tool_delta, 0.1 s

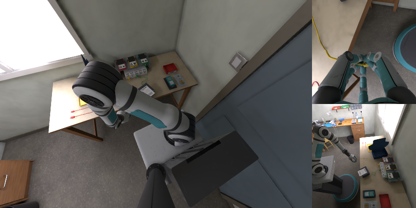R -242 825 340, 7 82 57, -19 57 -80, 15, tips 0 -12 145, 10 -4 144, 9 9 145, -15 16 145, -9 -2 144. Base. Camera 1692, 0 89 46, 100 0 0

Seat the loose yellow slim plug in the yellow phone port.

R491484487489511512486t500503499i495502497m495496497r505497498l504501497 B500500500
